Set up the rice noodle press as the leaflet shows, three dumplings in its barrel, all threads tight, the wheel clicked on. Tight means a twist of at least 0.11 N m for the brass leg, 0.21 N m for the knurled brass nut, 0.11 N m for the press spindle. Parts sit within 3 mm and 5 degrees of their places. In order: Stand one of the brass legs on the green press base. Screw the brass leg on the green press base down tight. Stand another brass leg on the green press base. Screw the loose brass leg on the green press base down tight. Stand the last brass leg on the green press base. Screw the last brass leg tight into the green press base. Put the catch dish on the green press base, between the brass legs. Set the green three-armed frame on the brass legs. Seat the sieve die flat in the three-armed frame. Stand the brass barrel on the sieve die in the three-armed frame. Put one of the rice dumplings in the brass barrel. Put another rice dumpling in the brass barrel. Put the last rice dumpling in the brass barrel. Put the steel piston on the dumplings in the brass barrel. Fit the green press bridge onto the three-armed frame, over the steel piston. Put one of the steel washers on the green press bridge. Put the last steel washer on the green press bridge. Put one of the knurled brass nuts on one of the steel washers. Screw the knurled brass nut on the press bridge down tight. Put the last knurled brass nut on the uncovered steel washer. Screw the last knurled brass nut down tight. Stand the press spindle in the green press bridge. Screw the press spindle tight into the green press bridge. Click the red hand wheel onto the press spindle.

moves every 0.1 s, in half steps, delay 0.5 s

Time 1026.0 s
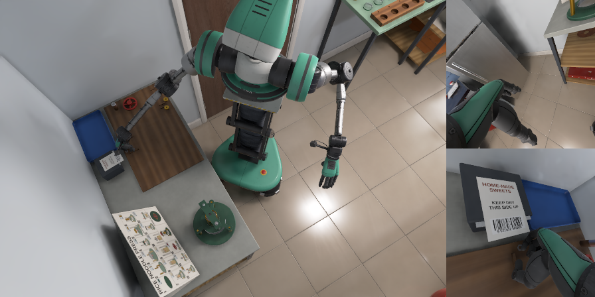C566 R343897421529595493408530524012t517529607i518566608m506544574r490540566l479539559e411814474 L601871371500600500518500598096t515512623i521399626m504394626r487393622l472396602e620805476

R503504514500500500500i499501501
R501504518
R502502520
R502502522i499502502
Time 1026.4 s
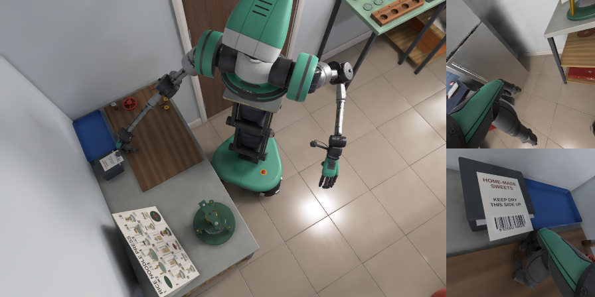C566 R343898421528596493407529524011t517529607i518565607m506544574r490540566l479539559e411814473 L601871371500600500518500598096t515512623i521399626m504394626r487393622l472396602e620805476

R502502520
R502502520
R501504518
R501502513
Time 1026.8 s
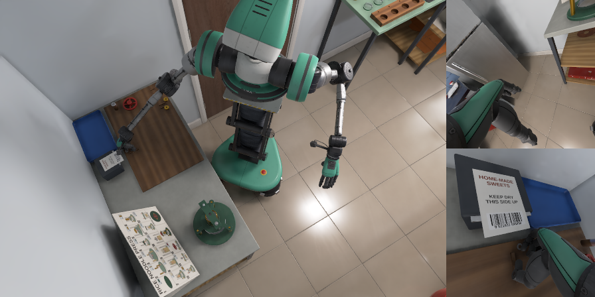C566 R344898424528596493407529524011t517529607i518565607m506544574r490540566l479539559e412815477 L601871371500600500518500598096t515512623i521399626m504394626r487393622l472396602e620805476

R501498509i499502501
R500494504502500501500i499502500
R495490502502496510500i500501500
R490488502503492519500i500499499
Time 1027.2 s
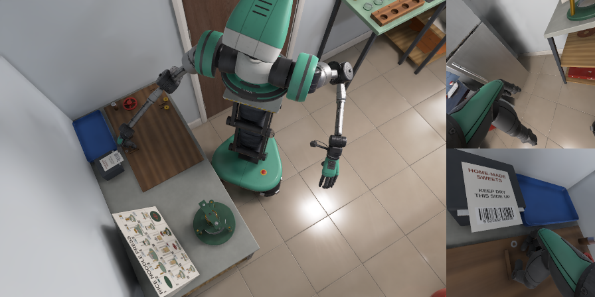C566 R344898427528596492407529524011t517528607i517565608m506544574r490540566l479539559e412815481 L601871371500600500518500598096t515512623i521399626m504394626r487393622l472396602e620805476

R488488504504490526500
R486492503507490529500
R486494503506490526500
R490496502504492521500
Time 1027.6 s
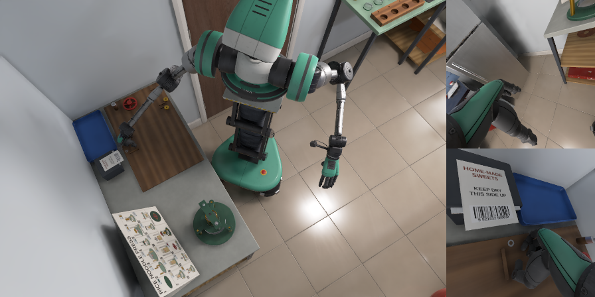C566 R343897429525597494406526523012t517528607i517567608m506544574r490540566l479539559e412815483 L601871371500600500518500598096t515512623i521399626m504394626r487393622l472396602e620805476

R496498500502496512500
R498500499
hold
hold
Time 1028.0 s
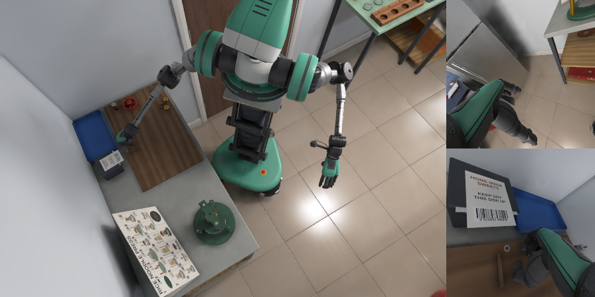C566 R340896430506600499402506517012t517528607i517566608m506544574r490540566l479539559e412815488 L601871371500600500518500598096t515512623i521399626m504394626r487393622l472396602e620805476

hold
hold
hold
hold
hold
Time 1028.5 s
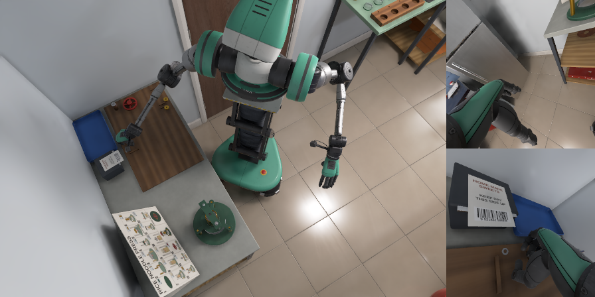C566 R339895430500600500401500515012t517528607i517566608m506544574r490540566l479539559e413816489 L601871371500600500518500598096t515512623i521399626m504394626r487393622l472396602e620805476

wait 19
R502500494500502496500
R505500489498504490500
R508502482496506483500
R508502475495510476500
R510502472494510474500
R511504474494510474500
R510506482495508481500
R507508488498504488500
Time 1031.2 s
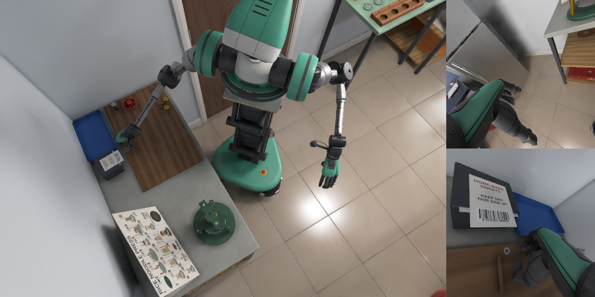C566 R340896428506600499402506517012t517528607i517566608m506544574r490540566l479539559e413816486 L601871371500600500518500598096t515512623i521399626m504394626r487393622l472396602e620805476

R502510494500502494500
R501510498
R501508498
R500508500
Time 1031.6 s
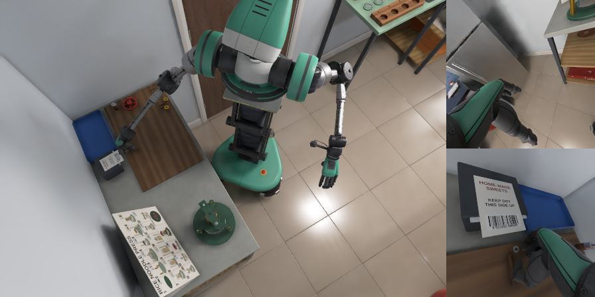C566 R342896422524597493406525523012t517528607i517566608m506544574r490540566l479539559e412815476 L601871371500600500518500598096t515512623i521399626m504394626r487393622l472396602e620805476

hold
hold
Ri500502501
hold
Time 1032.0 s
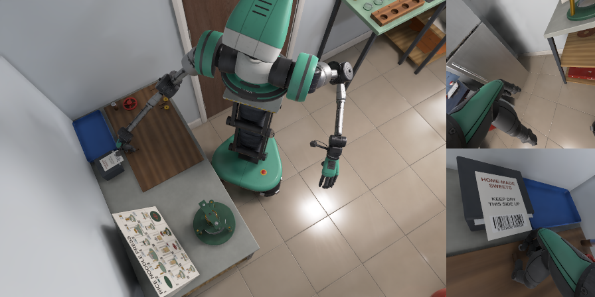C566 R343898421528596493407529524011t517528607i518565607m506544574r490540566l479539559e412815473 L601871371500600500518500598096t515512623i521399626m504394626r487393622l472396602e620805476

R503506499i500502502
hold
Ri499503502
hold
Ri499503502
hold
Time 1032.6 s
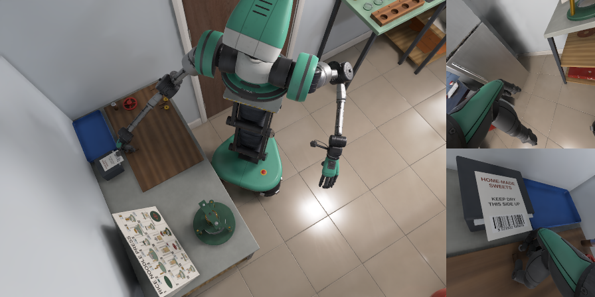C566 R343898421527596493407528525011t517528607i518565607m506544574r490540566l479539559e412815473 L601871371500600500518500598096t515512623i521399626m504394626r487393622l472396602e620805476

hold
R504506502
R506506502
R507508505i499503502
R508508508
R510506508
R510506508
R508508508
R508508508
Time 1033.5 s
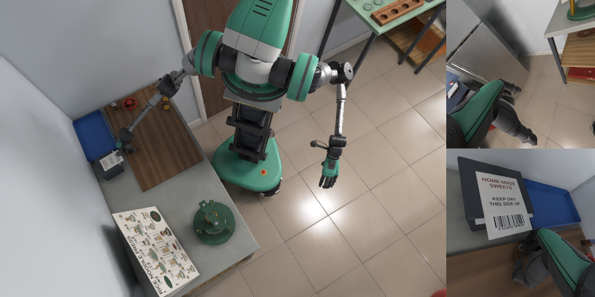C566 R343898421527596493407528524012t517528607i517566608m506544574r490540566l479539559e412815474 L601871371500600500518500598096t515512623i521399626m504394626r487393622l472396602e620805476

hold
Ri500501502
hold
hold
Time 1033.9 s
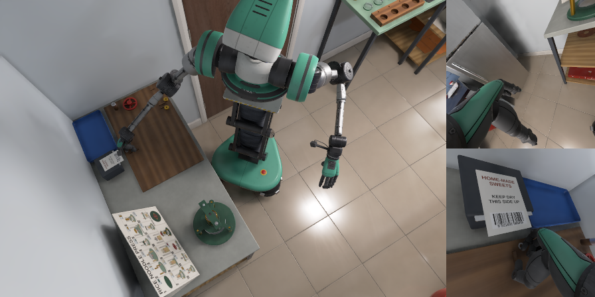C566 R344898422527596493407528524012t517528607i517566608m506544574r490540566l479539559e412816476 L601871371500600500518500598096t515512623i521399626m504394626r487393622l472396602e620805476

Ri499502502
hold
hold
hold
